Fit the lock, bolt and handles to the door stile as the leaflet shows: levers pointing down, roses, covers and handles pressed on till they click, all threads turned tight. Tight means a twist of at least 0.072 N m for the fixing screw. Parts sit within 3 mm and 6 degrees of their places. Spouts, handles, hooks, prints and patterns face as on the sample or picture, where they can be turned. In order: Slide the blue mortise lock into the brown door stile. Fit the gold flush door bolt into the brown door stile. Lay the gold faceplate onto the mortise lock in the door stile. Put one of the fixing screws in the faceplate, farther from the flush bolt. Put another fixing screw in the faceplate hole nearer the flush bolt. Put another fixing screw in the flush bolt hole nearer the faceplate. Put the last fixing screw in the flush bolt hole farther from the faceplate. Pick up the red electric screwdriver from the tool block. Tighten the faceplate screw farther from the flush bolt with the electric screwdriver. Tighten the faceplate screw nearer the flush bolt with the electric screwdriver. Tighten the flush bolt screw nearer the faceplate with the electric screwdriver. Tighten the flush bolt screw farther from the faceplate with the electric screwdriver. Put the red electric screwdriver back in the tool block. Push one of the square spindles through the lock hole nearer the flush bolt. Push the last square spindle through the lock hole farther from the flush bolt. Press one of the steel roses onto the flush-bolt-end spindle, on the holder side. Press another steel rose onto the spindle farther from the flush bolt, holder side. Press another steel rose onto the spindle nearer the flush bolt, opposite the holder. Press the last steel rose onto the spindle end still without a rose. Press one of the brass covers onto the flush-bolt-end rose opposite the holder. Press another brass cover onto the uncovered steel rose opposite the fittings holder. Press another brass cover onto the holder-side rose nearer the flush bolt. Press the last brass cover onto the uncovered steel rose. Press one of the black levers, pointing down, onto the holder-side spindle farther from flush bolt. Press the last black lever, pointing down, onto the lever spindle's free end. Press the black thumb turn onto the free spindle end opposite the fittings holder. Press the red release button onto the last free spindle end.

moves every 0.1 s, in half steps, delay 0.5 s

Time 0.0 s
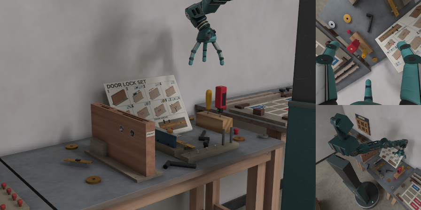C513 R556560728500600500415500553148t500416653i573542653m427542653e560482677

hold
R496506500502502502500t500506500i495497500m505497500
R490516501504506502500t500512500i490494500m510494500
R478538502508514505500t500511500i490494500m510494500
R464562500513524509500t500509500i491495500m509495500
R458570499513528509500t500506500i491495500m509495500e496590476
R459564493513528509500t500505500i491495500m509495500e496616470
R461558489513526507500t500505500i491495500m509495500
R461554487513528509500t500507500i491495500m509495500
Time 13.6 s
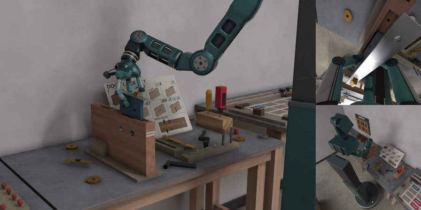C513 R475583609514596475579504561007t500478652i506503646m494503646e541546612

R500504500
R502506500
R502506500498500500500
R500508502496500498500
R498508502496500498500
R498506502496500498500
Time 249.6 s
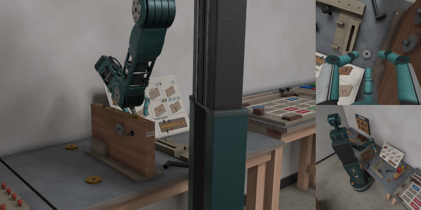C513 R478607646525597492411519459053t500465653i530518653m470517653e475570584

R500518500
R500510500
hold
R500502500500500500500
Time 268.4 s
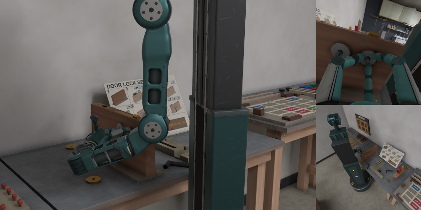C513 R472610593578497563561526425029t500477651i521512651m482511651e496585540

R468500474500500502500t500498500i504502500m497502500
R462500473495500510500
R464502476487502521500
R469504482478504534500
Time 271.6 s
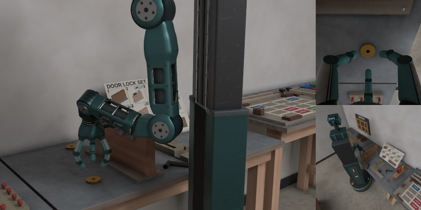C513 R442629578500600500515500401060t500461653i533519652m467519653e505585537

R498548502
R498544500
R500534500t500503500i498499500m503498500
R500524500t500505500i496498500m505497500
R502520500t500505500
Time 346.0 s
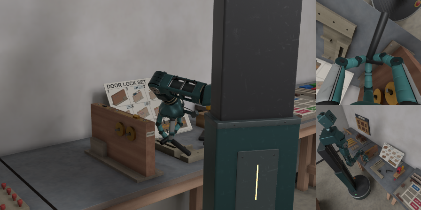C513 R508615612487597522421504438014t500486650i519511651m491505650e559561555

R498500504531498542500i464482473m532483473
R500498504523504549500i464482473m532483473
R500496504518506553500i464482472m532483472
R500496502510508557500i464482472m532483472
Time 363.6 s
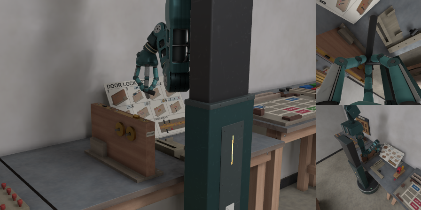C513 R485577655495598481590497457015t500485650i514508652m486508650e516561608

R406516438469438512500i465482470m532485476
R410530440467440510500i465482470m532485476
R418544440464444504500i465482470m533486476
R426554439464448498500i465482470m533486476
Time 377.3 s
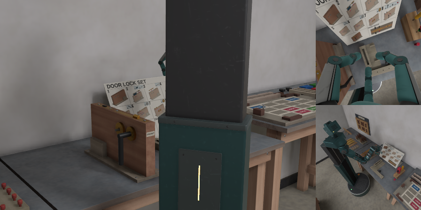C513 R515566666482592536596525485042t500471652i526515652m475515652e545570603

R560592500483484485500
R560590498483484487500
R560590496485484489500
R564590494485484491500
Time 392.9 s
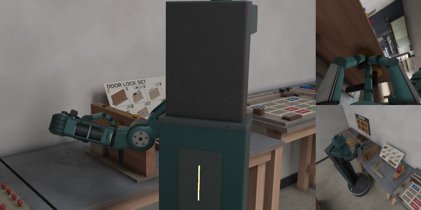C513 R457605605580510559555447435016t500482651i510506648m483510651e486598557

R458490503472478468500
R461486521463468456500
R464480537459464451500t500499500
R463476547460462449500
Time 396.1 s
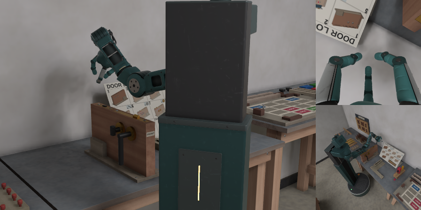C513 R437569680460577550420498440037t500473652i523513652m477513652e485565607

R563494506519436461500
R552496502518444467500
R536498502514458477500
R524500500509474485500
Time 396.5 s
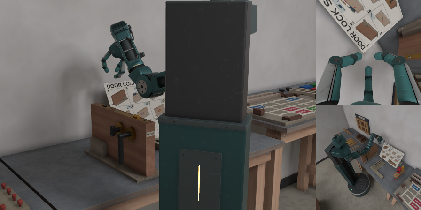C513 R452565684467587537459523411037t500473652i523513652m477513652e493567614

R512500499504488494500
R504502500502496498500
hold
hold
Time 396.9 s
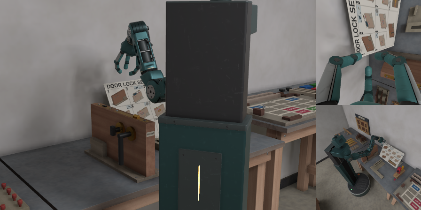C513 R465563685474590537508540409037t500473652i523513652m477513652e501573618

hold
B503500495
B509500484
B517500469
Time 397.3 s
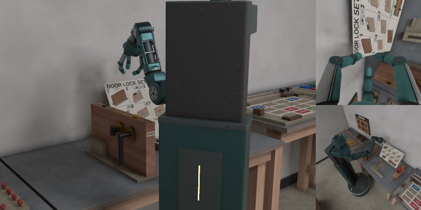C513 R467563685475589537517542411037t500473652i523513652m477513652e504575619

R506500506 B524499455
B531498443
R506500506 B536498434
B540497429
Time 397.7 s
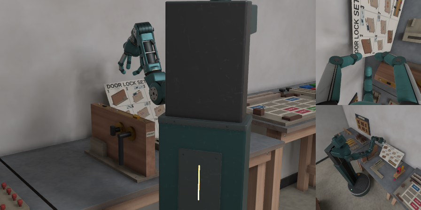C513 R468563686476589538516542411037t500473652i523513652m477513652e504575619

R502500500 B543497423
B544497421
R504500500 B543497423
B541497426
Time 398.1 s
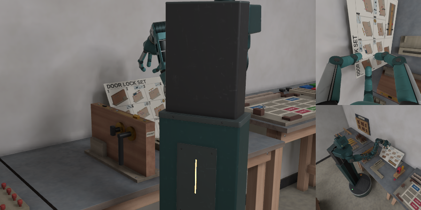C513 R494563705481589541504542409037t500473652i523513652m477513652e518575632

B537497432
B532498442
B526498453
R494498498 B520499466
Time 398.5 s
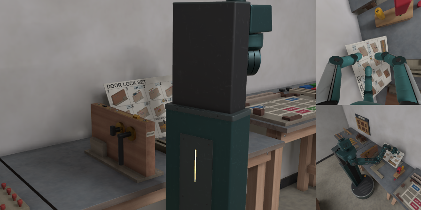C513 R540564727490589544484542411037t500473652i523513652m477513652e547575650

B512499479
hold
R494498498
hold
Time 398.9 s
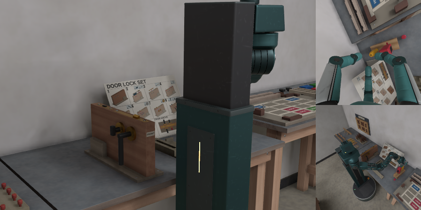C513 R582564737498589545468542415037t500473652i523513652m477513652e576575661

R498500498
hold
hold
hold
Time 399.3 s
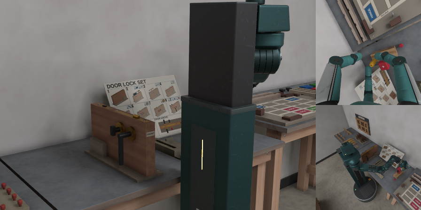C513 R594564739501589545463542417037t500473652i523513652m477513652e587575663

hold
R502510496498498500500 B500500500
R505522492494498500500
R513542479490496503500
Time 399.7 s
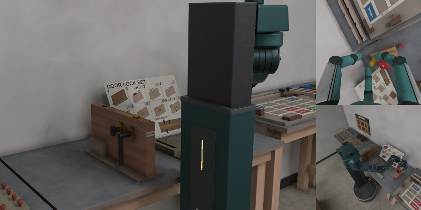C513 R593564739501589545463542417037t500473652i523513652m477513652e586575663

R516558467488496505500
R519574455484496505500
R520584448482494505500
R517594453478492504500
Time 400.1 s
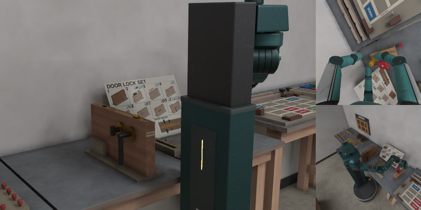C513 R593565738501590544464541416037t500473652i523513652m477513652e586576663

R509600461476490500500
R500604470474492498500
R494606472474496498500
R488602469476504498500
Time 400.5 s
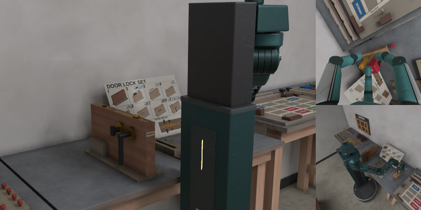C513 R596578731497594535465532412037t500473652i523513652m477513652e590583659

R488600465480510495500
R490592467484512495500
R492582474484510495500
R493560486488506497500
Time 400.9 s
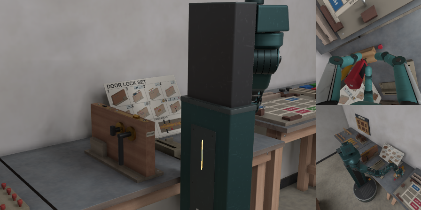C513 R598598722495598519470517406037t500473652i523513652m477513652e592593652

R496540496494504496500
R498522500498502498500
R500510500
hold
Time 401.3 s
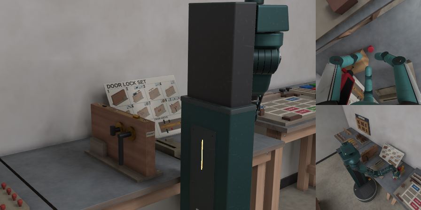C513 R596619715498600505465504406037t500473652i523513652m477513652e589601645

R500502500
hold
R500500500
hold
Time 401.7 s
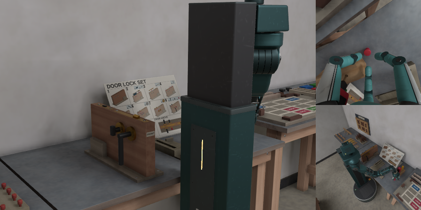C513 R595626714500600500463500407037t500473652i523513652m477513652e587604642

hold
hold
R500510500
R498522500
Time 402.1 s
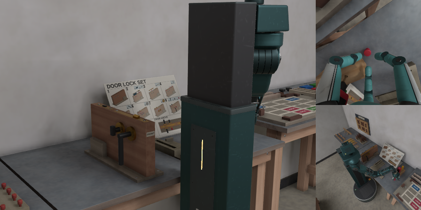C513 R595627714500600500463500407037t500473652i523513652m477513652e587604642

R496540500
R496548500500498500500
R498546500
R498536500t500502500i498499500m502499500
R498526500t500504500i496498500m504498500
R500520500t500504500
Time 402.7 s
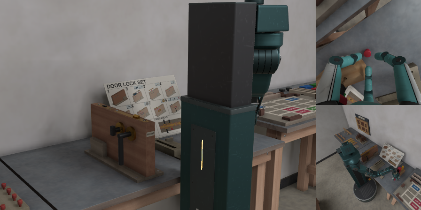C513 R595629714500600500463500407037t500473652i523513652m477513652e587605641

R500512500t500504500i496498500m504498500
Rt500504500i496498500m504498500
Rt500504500i496498500m504498500
Rt500504500i496498500m504498500
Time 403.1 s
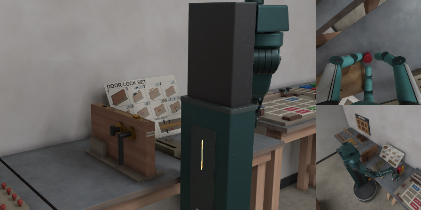C513 R594638714500600500463500407035t500474652i522513652m478513652e587607638

Rt500499500i496498500m501500500
Rt500511495i487492493m514492493
Rt500522488i474485481m527484481
Rt500524487i472484479m529483479
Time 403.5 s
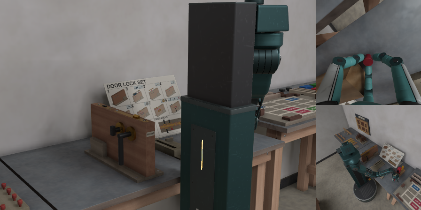C513 R594640714500600500463500407025t500479652i518510652m482510652e587608637

Rt500521488i476486483m526485482
Rm525485483
R500498500t500521489
R500488500
R500476498500500502500
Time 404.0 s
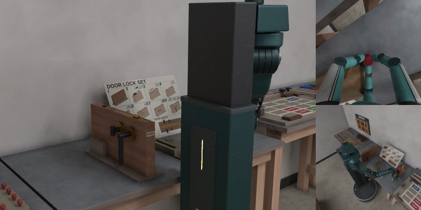C513 R594640714500600500463500407019t500481652i515509652m484509652e587608637

R495462490498498506500
R486454477495498514500
R465454458490498525500
R442460444484498535500t500522488i475485482m527484481
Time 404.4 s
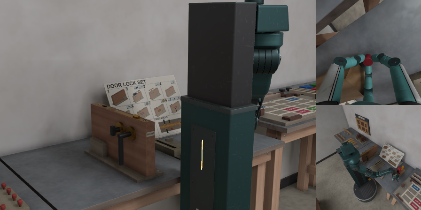C513 R594640714500600500463500407019t500482651i515508651m484509652e587608637

R423470437481498539500t500525485i471483478m530482477
R413480436477500540500t500528483i468481474m533480473
R407486436477502538500t500529482i467481473m534479472
R407490436477502538500m534479472
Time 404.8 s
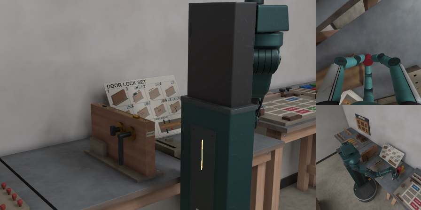C513 R593634712495600499464497407019t500482652i514508651m484509652e588607638

R407492436478500536500m534479472
R407494434478500536500
R407492432480498535500
R409490430482498535500
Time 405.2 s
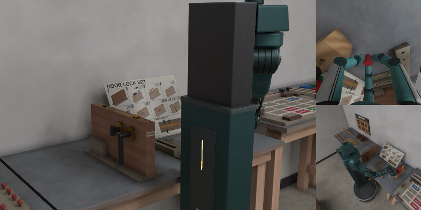C513 R578627700471595487468478408018t500482651i514508651m485509651e588607638

R413488430482496533500m533479472
R415486430480496531500
R415482428476496530500m533479472
R417478428474498528500m533479472
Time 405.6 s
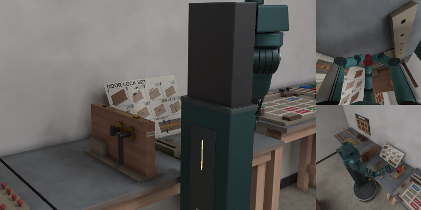C513 R558624687448582474476457413018t500482651i514508651m485509651e585610634

R417476428470498526500m533479472
R417474430465498522500m533479472
R417476428459498519500m533479472
R415476430455498513500i468480473m533479472
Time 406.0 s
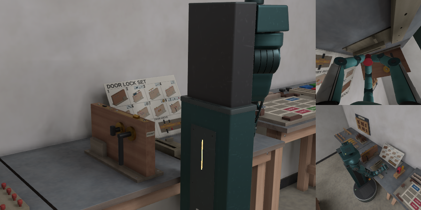C513 R539622672432564464489443419018t500482651i514508651m485509651e582614626

R413480430453498509500i468480473m533479472
R413482430453498509500i468480473m533479472
R419486433457498509500i468480473m533479472
R428488439463498509500i468480473m533479472
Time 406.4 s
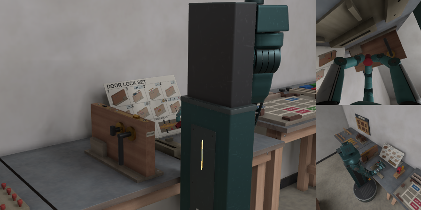C513 R522616656423542451502426433018t500482651i514508651m485509651e579617620

R445492452474498508500i468480473m533479472
R464496466484500507500i468480473m533479472
R481498481i468480473m533479472
R491500493i468480473m533479472
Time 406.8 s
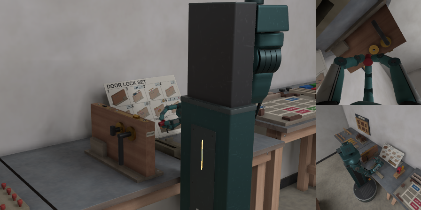C513 R504611641421517441510409460018t500482651i514508651m485509651e573618616

R496500498500500500500i468480473m533479472
R498500498i468480473m533478472
Ri468480473m533478472
R500500500i468480473m533478472
